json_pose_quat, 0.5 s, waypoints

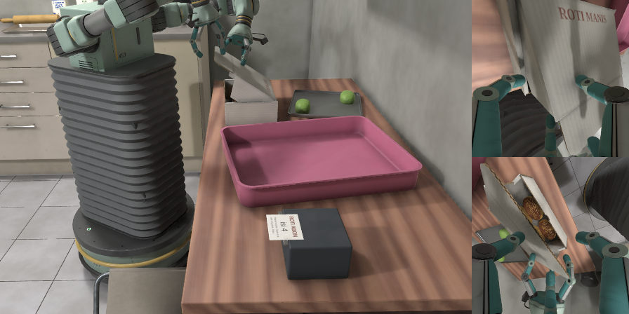R 429 71 1016, 22 13 -97, -85 50 -13, 91, tips 0 -54 147, 46 26 146, -46 27 146. L 448 169 941, 10 -60 -79, 86 -35 38, 90, tips 0 53 147, 46 -27 147, -46 -26 146. Base. Camera 1203 -1128 1347, -45 76 -46, 87 50 -2
{"right": {"position": [0.429, 0.071, 1.016], "rotation": [0.127, -0.498, 0.858, 0.000], "gripper": 0.091, "thumb": [0.000, -0.054, 0.147], "index": [0.046, 0.026, 0.146], "middle": [-0.046, 0.027, 0.146]}, "left": {"position": [0.448, 0.169, 0.941], "rotation": [0.301, 0.814, 0.483, -0.117], "gripper": 0.090, "thumb": [0.000, 0.053, 0.147], "index": [0.046, -0.027, 0.147], "middle": [-0.046, -0.026, 0.146]}, "base": [0.000, 0.000, 0.000]}

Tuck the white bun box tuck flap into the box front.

{"right": {"position": [0.416, 0.063, 0.986], "rotation": [0.128, -0.497, 0.858, 0.000], "index": [0.046, 0.027, 0.146]}, "left": {"position": [0.447, 0.169, 0.940], "rotation": [0.300, 0.813, 0.484, -0.117], "gripper": 0.091, "thumb": [0.000, 0.054, 0.147], "index": [0.046, -0.026, 0.147]}}
